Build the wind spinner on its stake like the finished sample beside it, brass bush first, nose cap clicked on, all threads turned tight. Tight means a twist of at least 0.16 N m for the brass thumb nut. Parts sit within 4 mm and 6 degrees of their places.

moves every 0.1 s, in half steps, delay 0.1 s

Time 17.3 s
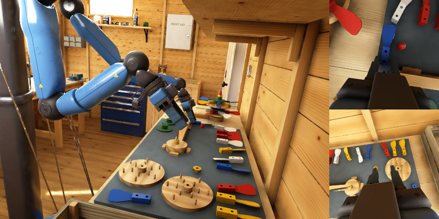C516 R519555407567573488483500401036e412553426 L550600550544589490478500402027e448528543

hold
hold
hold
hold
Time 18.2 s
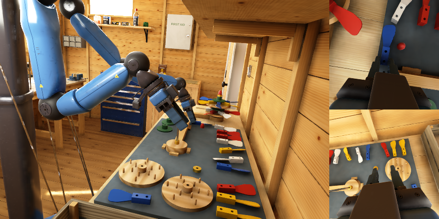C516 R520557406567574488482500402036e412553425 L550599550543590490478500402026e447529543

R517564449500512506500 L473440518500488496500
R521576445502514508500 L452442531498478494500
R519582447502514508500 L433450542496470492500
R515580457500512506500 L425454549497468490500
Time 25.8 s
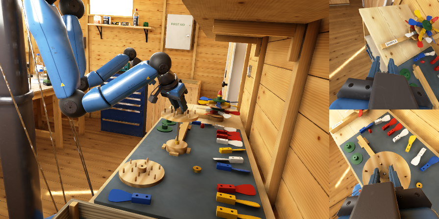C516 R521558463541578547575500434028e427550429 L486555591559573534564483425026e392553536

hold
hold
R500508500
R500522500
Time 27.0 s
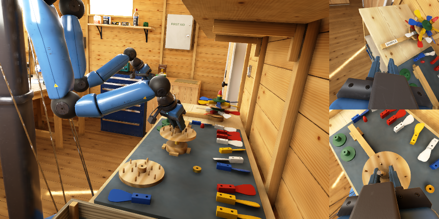C516 R521580464540579546575501434028e421552428 L486555591559573534564483425026e392553536

R500530500
R498520500500500500510
R498510500500500500507
R500502500
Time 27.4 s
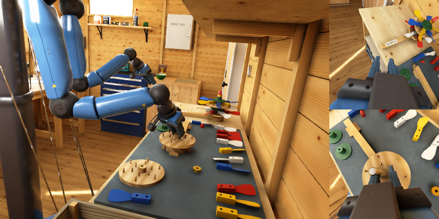C516 R521586464540579547575501434028e419552428 L486555591559573534564483425026e392553536

hold
hold
hold
hold
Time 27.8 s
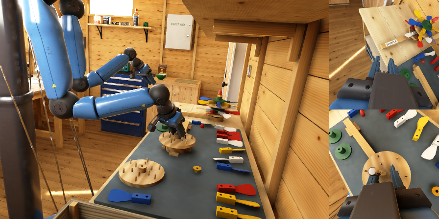C516 R521586464540579546575501434035e419552428 L486555591559573534564483425026e392553536

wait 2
R496482494
R489466489
R476460471498504502500
R467462454498508506500
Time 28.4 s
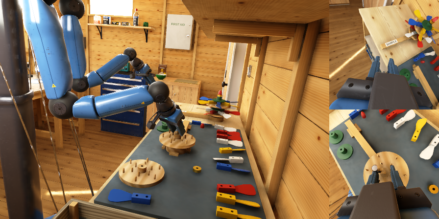C516 R520582462540579546575501434035e419552428 L486555591559573534564483425026e392553536

R486480439497518508500
R518500431495528510500
R544512435495534512500
R561520444495536512500
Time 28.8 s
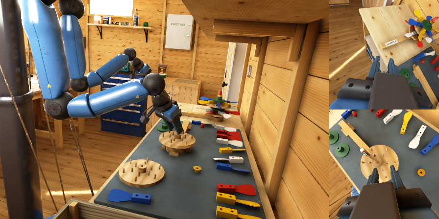C516 R518577450541582539566503425035e418552427 L486555591559573534564483425026e392553536

R567528452495534512500
R566532460495534512500
R562538464495534510500
R558540470497530510500
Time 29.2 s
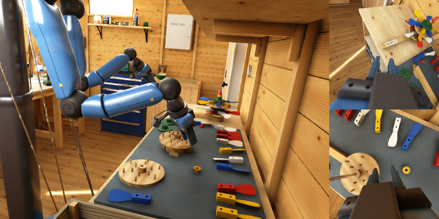C516 R532583439541588525543505410035e430550426 L486555591559573534564483425026e392553536

R547536477497526508500
R535528484496520506500
R520516493498510502500
hold
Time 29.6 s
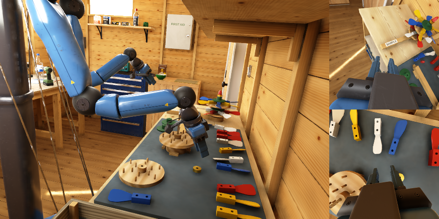C516 R543591434539591514524505403035e440546426 L486555591559573534564483425026e392553536

hold
hold
hold
hold
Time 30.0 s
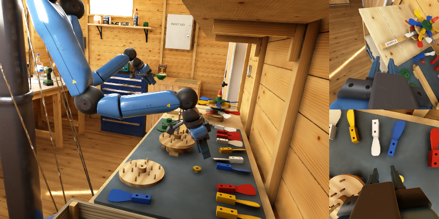C516 R544592433540591514523505403035e441546426 L486555591559573534564483425026e392553536

R500496500 L500496500
R500482500e500482500 L500482500e500482500
R500466500e500464500 L500464500e500464500
R498458500e500456500 L498456500e500456500
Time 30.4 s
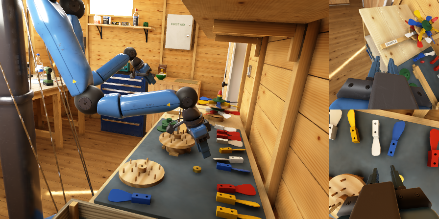C516 R544590433540591514523505403035e441545426 L486554591559573534564483425026e392552536

R498462498e500458500 L498462500e498458498
R498472500e500470500 L498474500e498470498
R500488500 L500490500
hold
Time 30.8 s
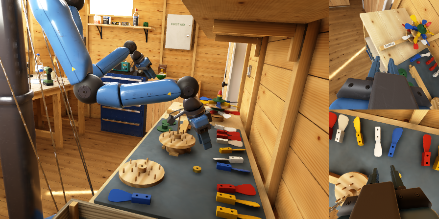C516 R543582433540591514523505403035e441536426 L486545591559573534564483425026e392543536

hold
hold
hold
B501500501
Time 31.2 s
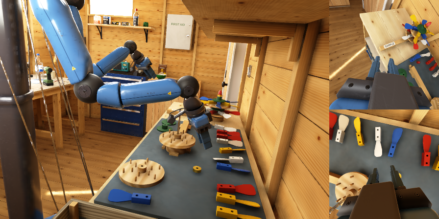C516 R544582433540591514523505403035e441536426 L486546591559573534564483425026e392543536

B506499505
B514499512
B522498518
B527497522
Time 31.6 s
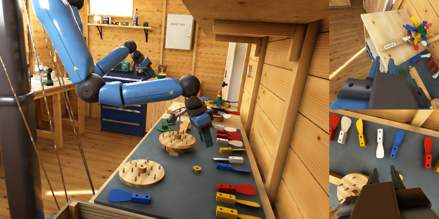C516 R546581436540591515525505403035e444536428 L486545593559573535565483426026e393543536

B529497524
B527498523
B523498519
B516498514
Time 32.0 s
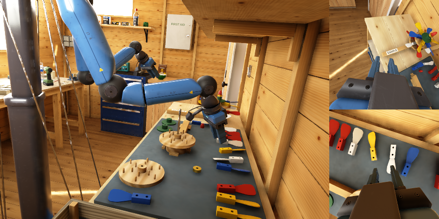C516 R562583450538591517531505405035e460536434 L491546602556573539570484431026e401543539

B507499507
hold
hold
hold
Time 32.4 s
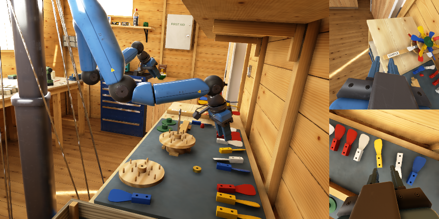C516 R567582455538591518534505406035e465536436 L492546605555573541572483433026e404543539

hold
hold
hold
hold
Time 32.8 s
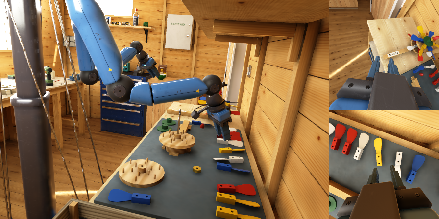C516 R566582455538591518534505406035e465536436 L491545605555573541572483433026e404543539

hold
hold
R504500494498504502500
R515502487498510506500
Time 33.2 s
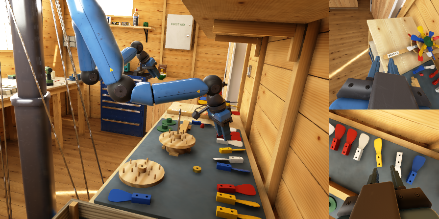C516 R567582455538591518534505406035e465536436 L491545605555573541572483433026e404543539

R523504481496514508500
R527508475495518512496
R534510470493522514500
R536512468493524514500
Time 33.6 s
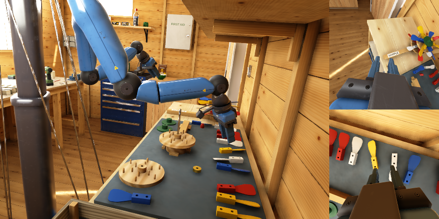C516 R571583451534593512524504403035e472533436 L491545605555573541572483433026e404543539

R530518469493522514500
R523526475494518510500
R515528485496512506500
R506524494
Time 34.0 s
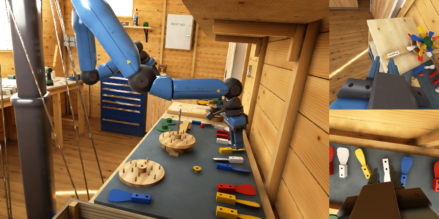C516 R578588444526597502507501400031e483526437 L491545605555573541572483433026e404543539

R502514498
hold
hold
hold
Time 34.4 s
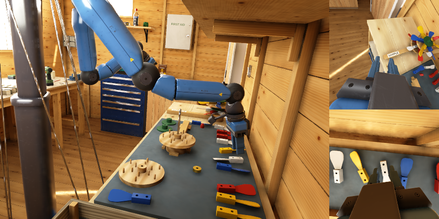C516 R579591443524597501505500400031e485524437 L491545605555573541572483433026e404543539

R498514502
R498530504
R498538502500502502500
R498538500500502502469
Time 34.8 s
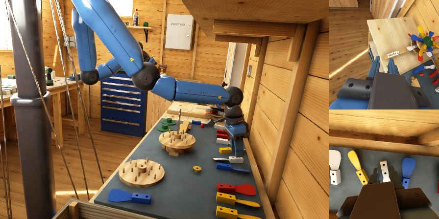C516 R578596444524597501505500400031e486524437 L491545605555573541572483433026e404543539

R498532500500500500500
R498522500
R500510500
hold
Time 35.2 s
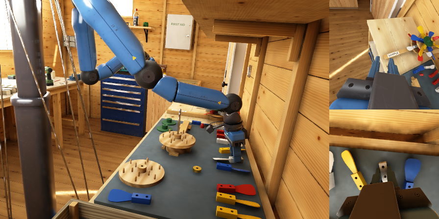C516 R578601444524597501504500400019e488523437 L491545605555573541572483433026e404543539

hold
hold
R500490500
R498472500
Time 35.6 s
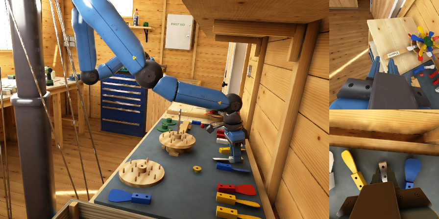C516 R578601444524597501504500400019e488522437 L491545605555573541572483433026e404543539

R488448499500498500500
R470438500500496502500
R444442501500494502500
R420450500500492504500
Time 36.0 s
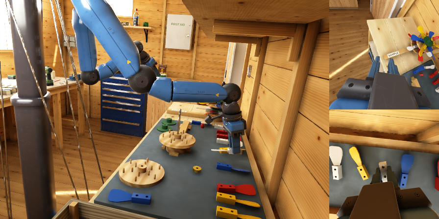C516 R574590444524597501506500400019e482527437 L492545605555573541572483433026e404543539

R408460501500492504500
R408466503500490504500
R408472505500490504500
R406476507500492504500
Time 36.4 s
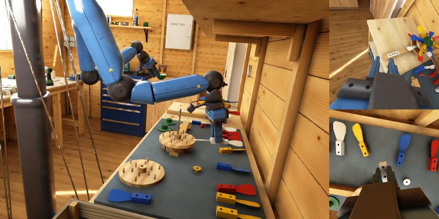C516 R554581444522598503513500401019e465536436 L491545605555573541572483433026e404543539

R403478511500492502500
R403480513500490502500
R403486515500490502500
R403490517500492500500
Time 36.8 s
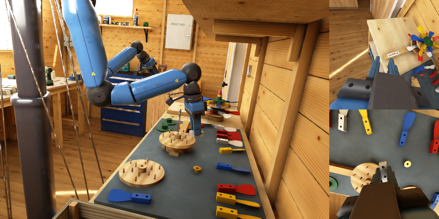C516 R534577447521598504520500402019e448541435 L491545605555573541572483433026e404543539

R405492523500492498500
R410496530500492498500
R428504538502492498500
R448510545502492498500
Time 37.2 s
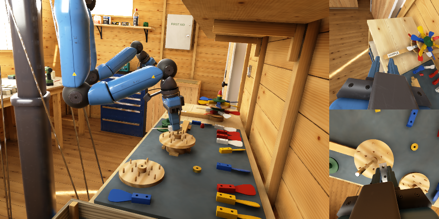C516 R514575452522597505526499403019e429543432 L491545605555573541572483433026e404543539

R472518535
R491524518502498498500
R500516506
R500506502
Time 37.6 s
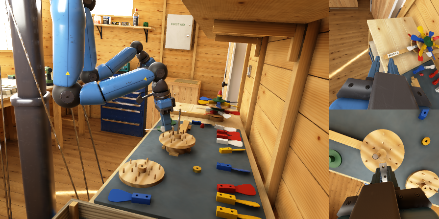C516 R508579459523597507529500404019e422543430 L491545605555573541572483433026e404543539

hold
hold
R500500504500514500500
R499500510500526502500
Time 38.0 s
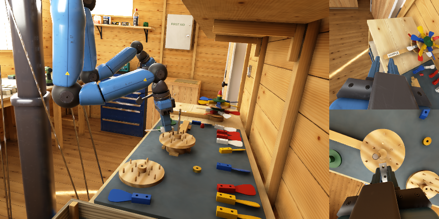C516 R508580459523597507527500404019e422543430 L491545605555573541572483433026e404543539

R497504512500530502500
R497508512500528500500
R498510508500520500500
R500510504500512500500
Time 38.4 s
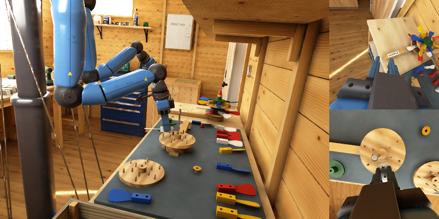C516 R508581461524597501506500400019e423543429 L491545605555573541572483433026e404543539

R500512502
R498514500
R498516498
R500518500
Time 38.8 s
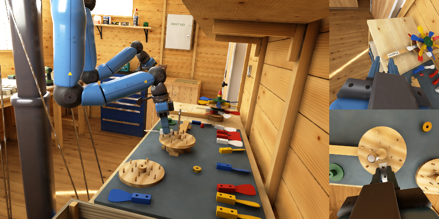C516 R508584462524597500503500400019e423543429 L491545605555573541572483433026e404543539

R500518500
R500514500
hold
hold
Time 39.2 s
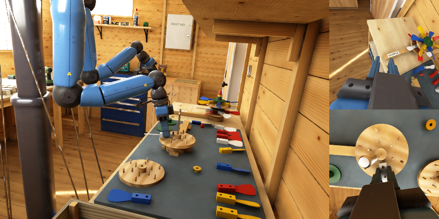C516 R508587462524597500503500400019e422543429 L491545605555573541572483433026e404543539

R500500500
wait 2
R500500498500494500500
R500500494500488500500
R500498492500482500500
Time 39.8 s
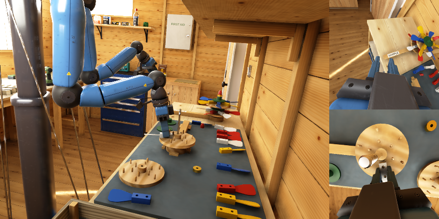C516 R508588461524597501506500400019e422543429 L491545605555573541572483433026e404543539

R501498490500478500500
R503500490500478500500
R502500492498478500500
R500500494498484500500
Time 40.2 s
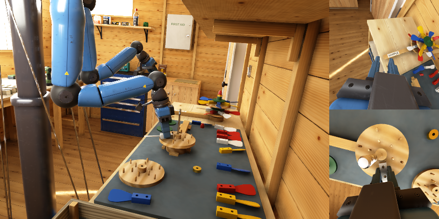C516 R508587459523597505522500402019e421542429 L491545605555573541572483433026e404543539

R500500496500490500511
R500500496500494500500
hold
hold
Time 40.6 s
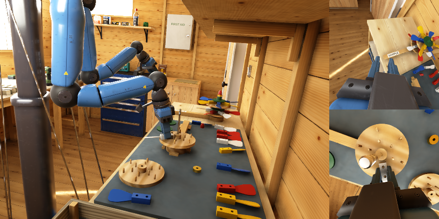C516 R508587459523597506529499404019e420542429 L491545605555573541572483433026e404543539

hold
hold
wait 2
R500482500
R502466498
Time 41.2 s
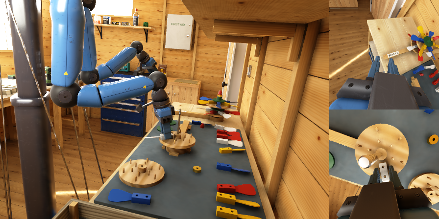C516 R508587458523597506529499404030e420542429 L491545605555573541572483433026e404543539

R513460481500502504500
R528464461500504506500
R543480442500506508500
R554496429497508512500
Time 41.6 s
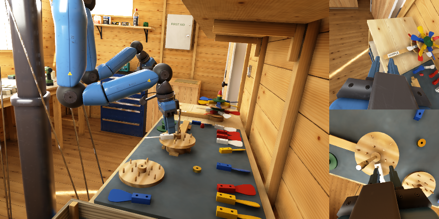C516 R513579453520598506527500404030e425543431 L491545605555573541572483433026e404543539

R558504421497508512500
R558506421497508512500
R556508423497510512500
R556510423497510512500
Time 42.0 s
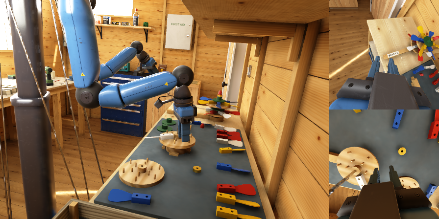C516 R525580436511599504521501402030e439543433 L492545605555573541572483433026e404543539

R556510425497510512500
R558510425497508512500
R558512425495508512500
R558512423495510512500
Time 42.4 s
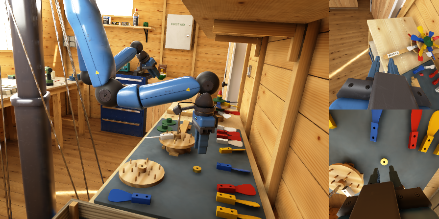C516 R538583419501600502514502401030e457539429 L491545605555573541572483433026e404543539

R556512425497510510500
R554514427497508510500
R549518434497508510500
R541522444498506508500
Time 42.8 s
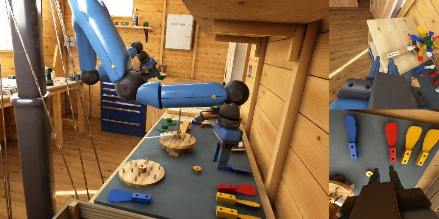C516 R550586402493600500507501400030e475531422 L491545605555573541572483433026e404543539

R526524465498504504500
R513524485
R504516496
hold
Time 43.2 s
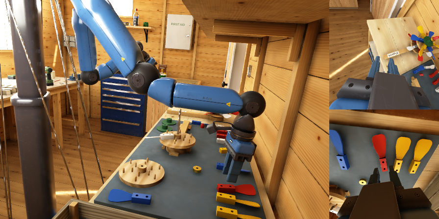C516 R555592395489599500504500400030e485523417 L492545605555573541572483433026e404543539

hold
hold
R496514502500502502500
R494528502500504502500
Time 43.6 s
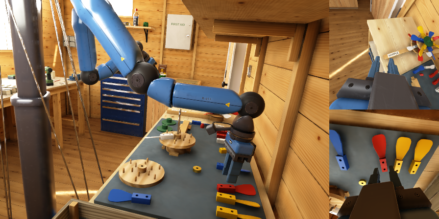C516 R555592396490599500504500400030e485523417 L491545605555573541572483433026e404543539

R496536502500504500500
R500538502500502498470
R500530500
R500520500
